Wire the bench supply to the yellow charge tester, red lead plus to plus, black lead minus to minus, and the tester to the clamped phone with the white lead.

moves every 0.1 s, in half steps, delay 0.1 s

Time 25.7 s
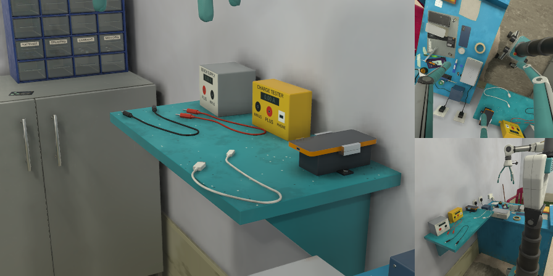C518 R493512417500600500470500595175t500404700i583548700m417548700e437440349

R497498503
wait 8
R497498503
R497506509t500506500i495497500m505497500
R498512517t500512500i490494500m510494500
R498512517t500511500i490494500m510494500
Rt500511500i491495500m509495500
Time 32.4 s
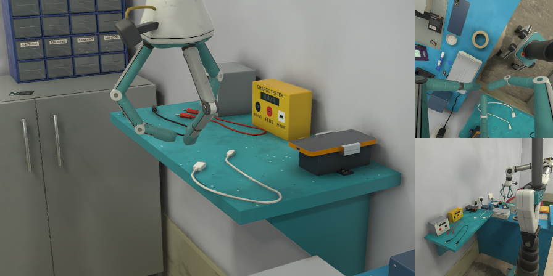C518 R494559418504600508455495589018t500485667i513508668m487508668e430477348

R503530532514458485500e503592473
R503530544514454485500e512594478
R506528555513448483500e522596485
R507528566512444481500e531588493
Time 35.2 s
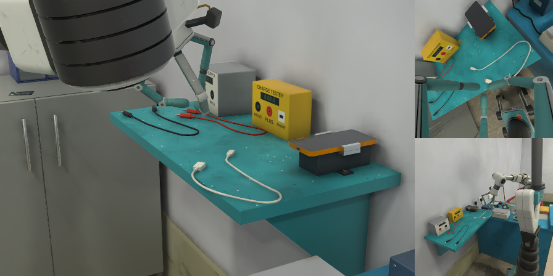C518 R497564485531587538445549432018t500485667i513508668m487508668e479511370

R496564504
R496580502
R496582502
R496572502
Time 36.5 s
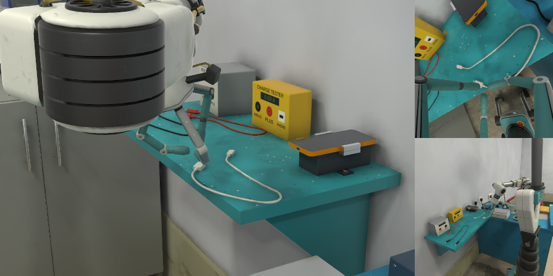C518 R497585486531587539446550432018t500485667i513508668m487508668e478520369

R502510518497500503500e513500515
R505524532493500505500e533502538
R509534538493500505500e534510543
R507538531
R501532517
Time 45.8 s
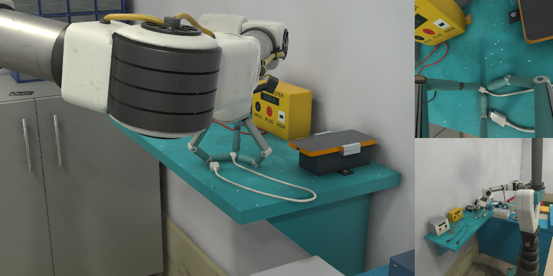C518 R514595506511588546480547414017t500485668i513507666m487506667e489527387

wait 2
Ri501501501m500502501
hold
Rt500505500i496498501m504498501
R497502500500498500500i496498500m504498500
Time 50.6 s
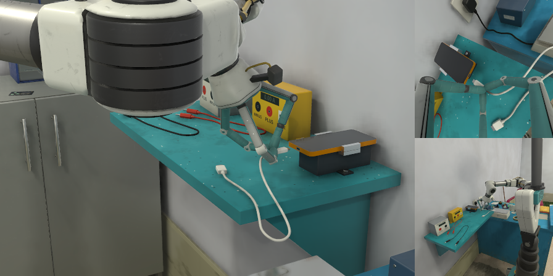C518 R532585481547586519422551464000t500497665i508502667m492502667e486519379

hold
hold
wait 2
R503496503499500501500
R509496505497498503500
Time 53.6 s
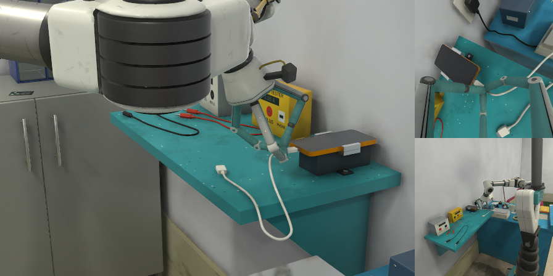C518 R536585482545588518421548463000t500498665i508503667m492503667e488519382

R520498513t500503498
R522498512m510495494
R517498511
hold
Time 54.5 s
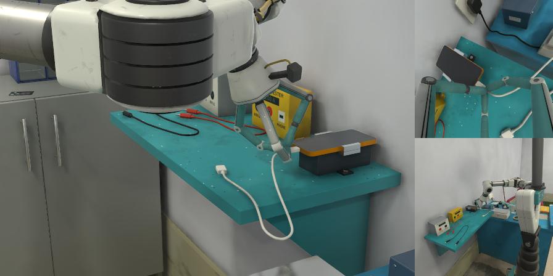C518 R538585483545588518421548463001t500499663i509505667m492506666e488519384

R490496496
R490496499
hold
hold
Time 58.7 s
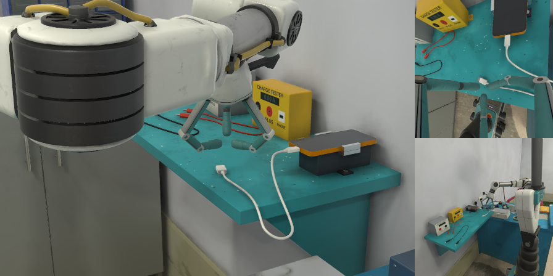C518 R509580483503587549496549413018t500484667i513508668m487508667e474522365

R494530521
R493548529
R493556529
R492554523
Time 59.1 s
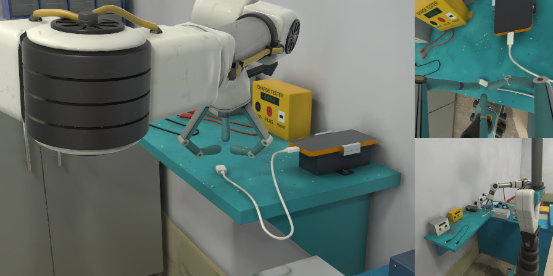C518 R509584486503587549496549413018t500484667i513508668m487508667e475524367

R494546516
R496536510
R496526504
R497516503
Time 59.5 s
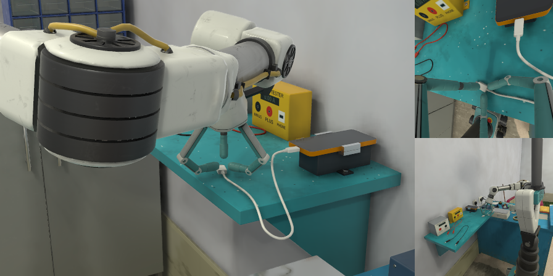C518 R508593489503587549496549413018t500484667i513508668m487508667e477527369

R496508502t500503500i497498500m502499500
R497504500t500505500i495497500m504498500
R497502497t500505500m504498500e495492493
R497502497t500505500i495498500m504498500e495494493
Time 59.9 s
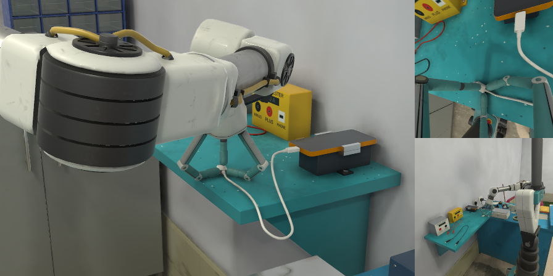C518 R508595489503587549496549413012t500488667i510506668m489506667e477528369

R497502497t500505500i495498500m504498500
Rt500505500i499500500m500501500
Rt500505500
Rt500505500m499501500
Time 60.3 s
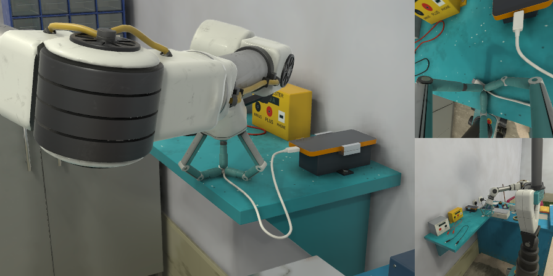C518 R508595488503587550496550413005t500493668i508504669m491505667e477527369

Rt500502498i495498497m504498498
Rt500504497i491495495m508495496
Rt500506496i489494493m510494495
R497502500
R499500501
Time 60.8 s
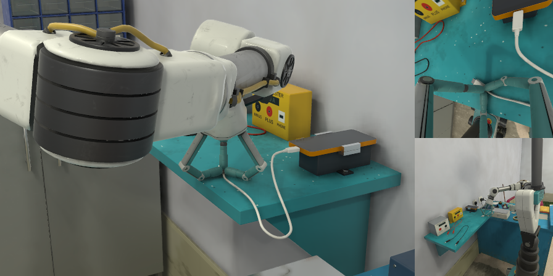C518 R508595488503587549496549413002t500495665i508503668m492504666e476527369

R499496501
R499492501
R499484501
R497476503
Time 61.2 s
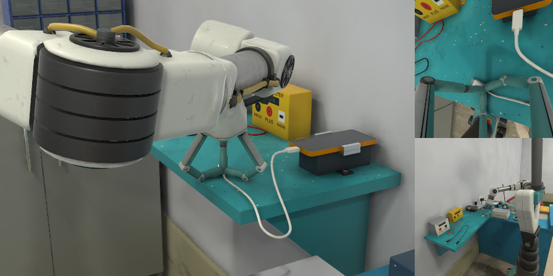C518 R508595488503587549496549413000t500497665i508502668m492503666e476527369

R497468503
R496466502
R497472500
hold
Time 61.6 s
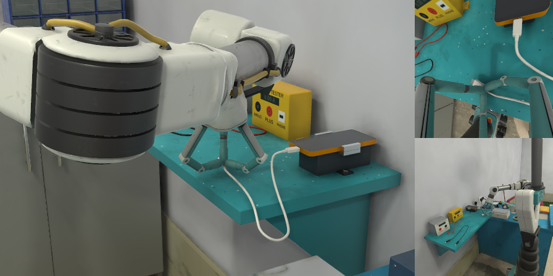C518 R508591488503587549496549413000t500497665i508502668m492503666e476526369

hold
hold
hold
R499488510500506500500
R502478518500514500500
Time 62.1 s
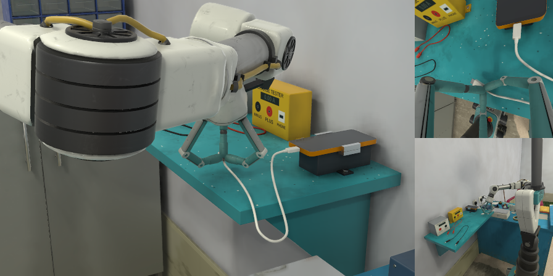C518 R508589488503587549495549413000t500497665i508502668m492503666e477525369

R505474530501526499500
R509476538501536499500
R510480545503542500500
R513482550503544500500
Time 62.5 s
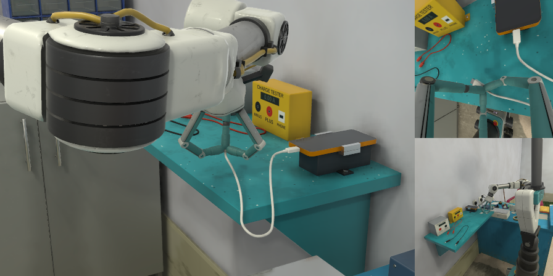C518 R509586491509587549485550415000t500497665i508502668m492503666e479524371

R513488553501546499500
R515490555503546497500
R515492555503546497500e539490555
R515492555503546497500
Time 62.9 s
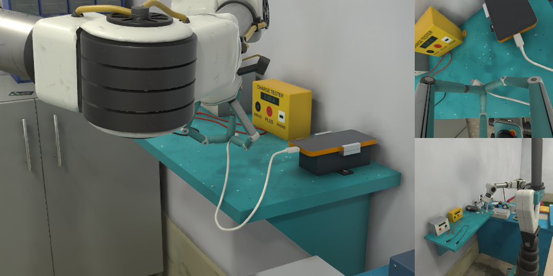C518 R513584501523586546461551423000t500497665i508502668m492503666e487523381

R515492555503546497500
R518492557503546497500
R518494557503546497500
R519494559503546497500
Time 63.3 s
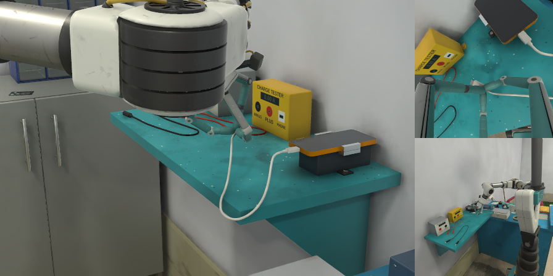C518 R517583509536585539443553437000t500497665i508502668m493503666e494522394

R518496560503546497500
R521496560503546497500t500503498
R524498563501544499500
R525500561500544497500t500505498i490496495m507495496
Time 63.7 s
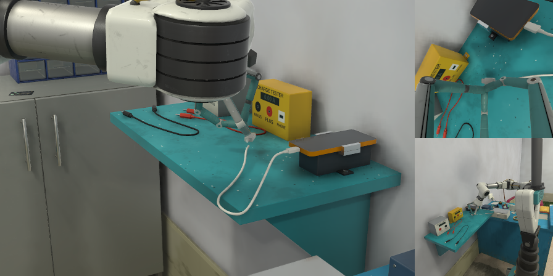C518 R522583518546584530429555455000t500497665i506502667m495504666e500522411

R525500556500540497500m507495496
R517500538e509496560
Ri490495494
hold
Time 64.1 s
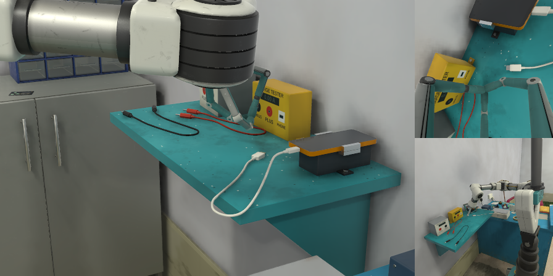C518 R526583526551583520422555470000t500497665i506502667m495504666e502522424

Ri491495495
Rt500500501i497499499m501498500
R500498506500504500500t500499501i497500499m500499500
R505500513501508499500m501499499
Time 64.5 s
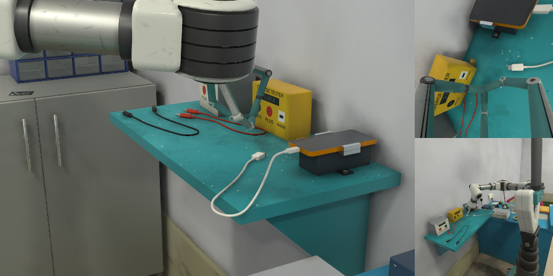C518 R527583526552583520422555471000t500496666i506503668m494504667e502522424

R514502521501508499500
R521504525
R518504519
hold
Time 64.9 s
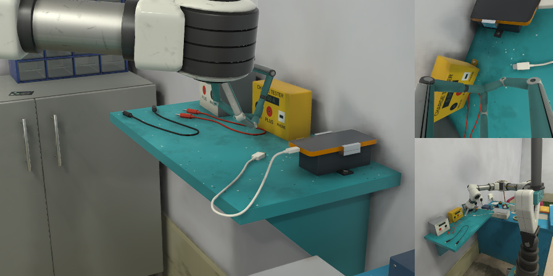C518 R529584529553583518421556474000t500496666i506503668m494504667e502522427

hold
hold
R499498501
hold
Rm502498499
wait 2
R492498479499494501500i497500498m502499499
R486498454497484503500t500496500i501502499m499501499
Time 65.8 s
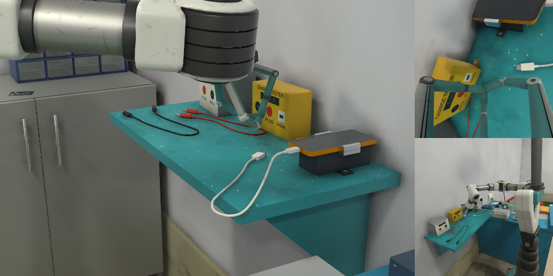C518 R530584530553583518421556474000t500495666i506503668m494503667e502523427

R482498429499472504500t500491501i505504500m495503500
R478498414497462506500t500489501i508505500m493504500
R477498410497456506500
R477498413496454507500
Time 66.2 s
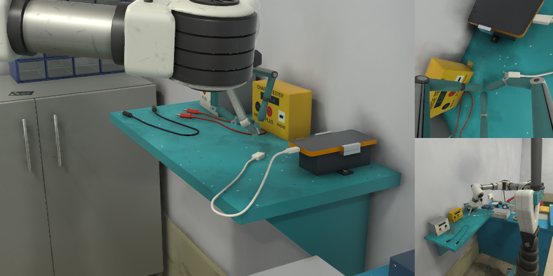C518 R528584520548584524424554463013t500486667i511507668m489506667e500523414

R479498420497458506500
R480500427496464504500t500501500i500499499
R484500438497474503500
R485500451497480503500i499499500e468494438
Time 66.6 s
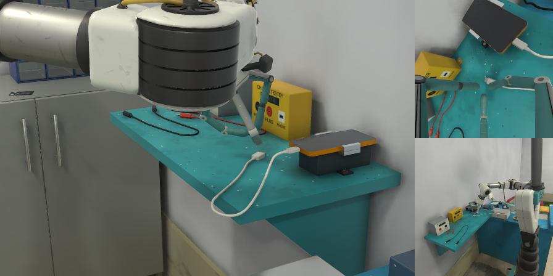C518 R524585505538586534435551443019t500484667i514508667m487508667e492523391

R492498471
hold
hold
hold
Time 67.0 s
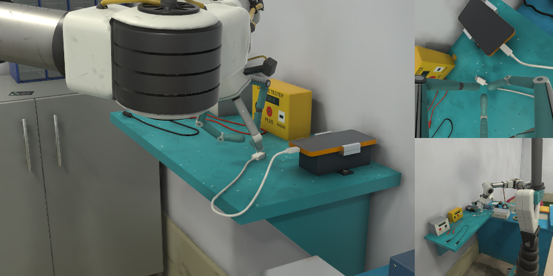C518 R522585500535587536439550438018t500484667i513507668m487508667e490522386

hold
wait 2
R506514514
R515530525
R517542529
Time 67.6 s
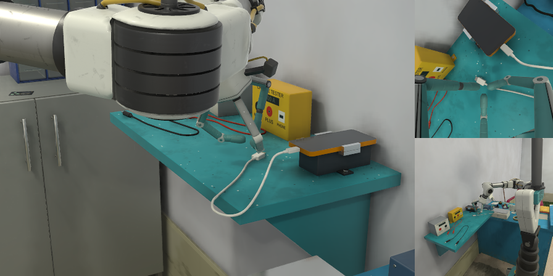C518 R523586501535587535439549438018t500484667i513507668m487508667e490522387

R515544525
R508536515
R502528507
R499518504
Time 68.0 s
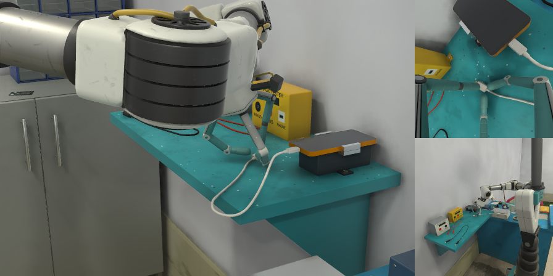C518 R526594505534587535439549438018t500484667i513507668m487508667e492526391

R499510501t500502500i498499500m502499500
R497506500t500505500i496498500m504498500
R496502499i496498500
R494502497t500505500i496498500m504498500
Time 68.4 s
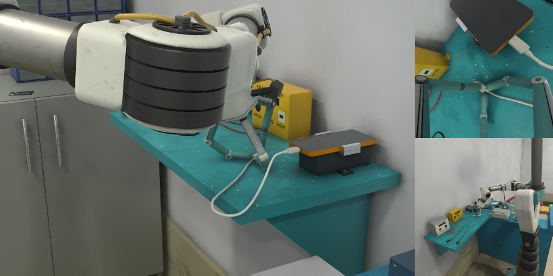C518 R526595505535587535439549438011t500488667i510505667m489506667e492527391

R493502499t500505501i496498501m504498501
Rt500500501i499501501m500500501
Rt500502498i497499498m503499498
Rt500505496i493497495m506497495
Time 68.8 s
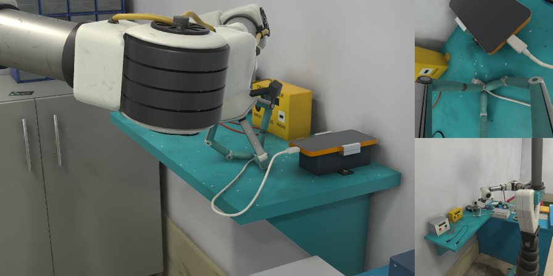C518 R525595504535587535439550438006t500491668i509504668m491504668e492527391

Rt500507495i491496493m508496494
Ri491496494
hold
Rt500503500i491497496m508496496
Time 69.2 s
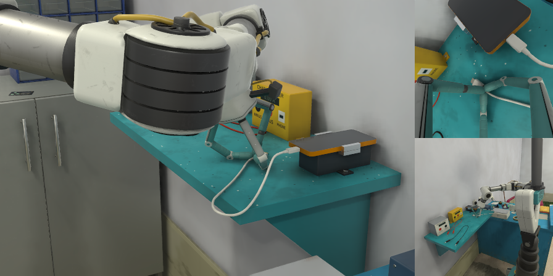C518 R525596504535587535439549438000t500496663i507502666m493503666e492527391

R499498501
R499496501
R499492501
R497484503t500504499i490496494m509496495
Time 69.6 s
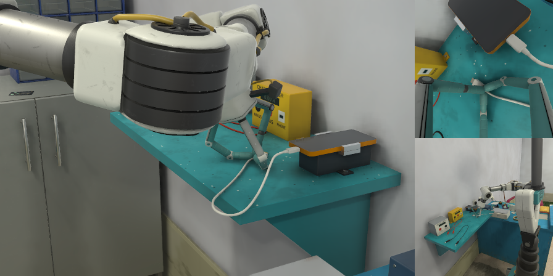C518 R525595504534587535439549438000t500496664i507502667m493503666e492527391

R497476503
R496468502
R497466500
R497472500
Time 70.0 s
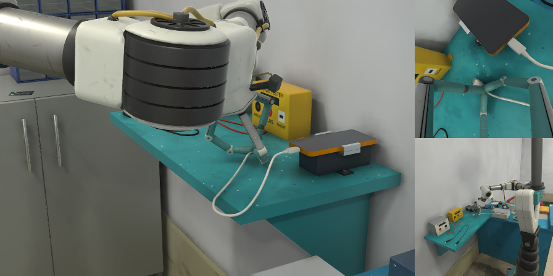C518 R525592504534587535439549438000t500496664i507502667m493503666e492526391

hold
hold
hold
hold
R496484510501506499500
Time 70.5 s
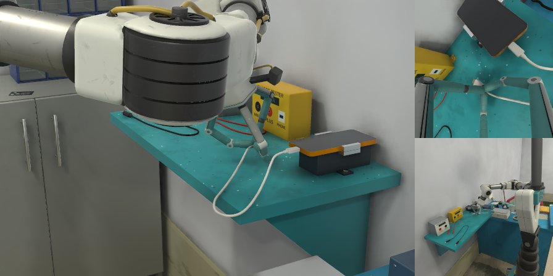C518 R525589504535587535439549438000t500496664i507502667m493503666e492525390

R495472520504512496500e509486517
R494466538505522491500
R493472551508528488500
R494478563509534487500
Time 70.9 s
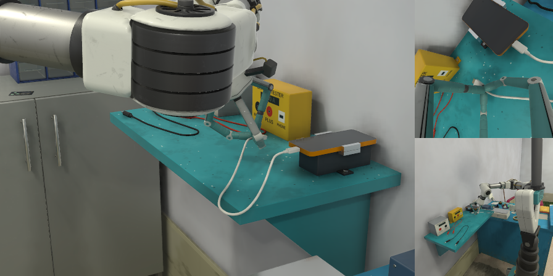C518 R525585509541585534435553446000t500496664i507502667m493503666e495523396

R494486568511536485500
R498490572511538483500
R502494578511536483500t500504499
R509496579509532484500m507494496
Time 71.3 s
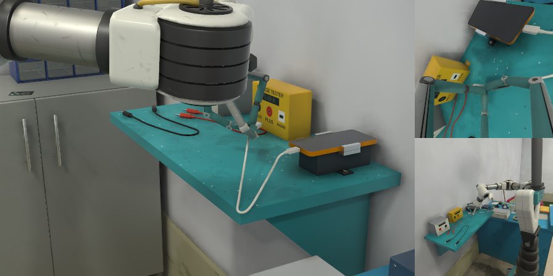C518 R526584517553579529430561462000t500498663i510504668m496505666e498524407

R514498579508528486500i486494493
R521502563t500503499i488496494m504491497
R523506537e504502539
R516502515500504497500m505493496
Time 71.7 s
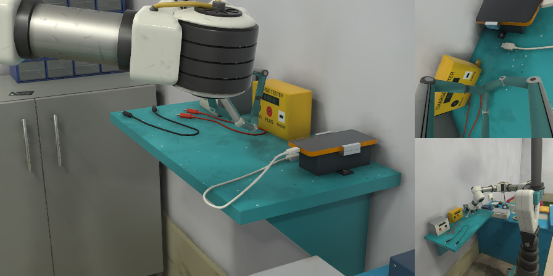C518 R529583529562574524430567474000t500497665i507501667m498505665e501526423

Ri488497494
Rm505493496
hold
Rt500502499i492499496m502494498
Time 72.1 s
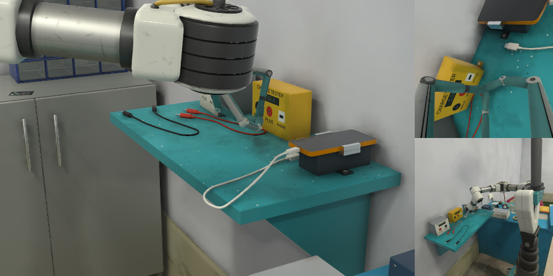C518 R531584530563574524430567475000t500497665i507501667m498505665e502526425

Rt500499501i495501499m499497501
hold
R497500503i495501498
hold
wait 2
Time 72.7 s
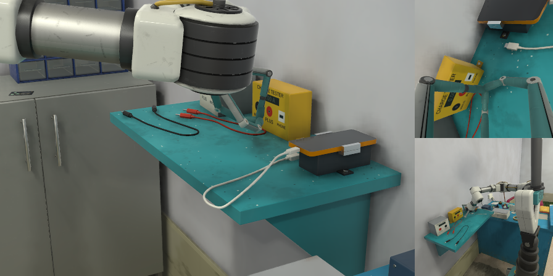C518 R531584530563574524430567475000t500496666i507502669m497505667e502526426

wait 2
R494490483497500506500t500499500i496501498m500498499
R491486462495500512500t500496500i499503498m497500499
R485488431492500520500t500491501i504505499m492502500
R482498407490500526500t500490501i507506500m491504501
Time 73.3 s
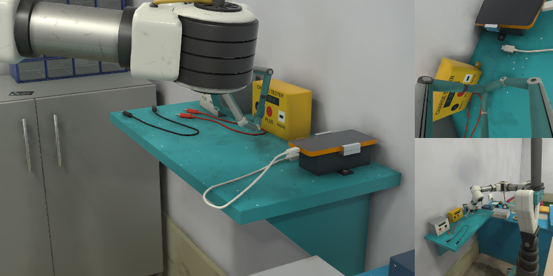C518 R530583526560577522428564474002t500493666i506504667m494505667e502525423

R480508395490500529500t500493501
R480514389490498529500i503502500
R483520389488498527500
R486522392490500526500t500501501i500499500m500499500e468498405
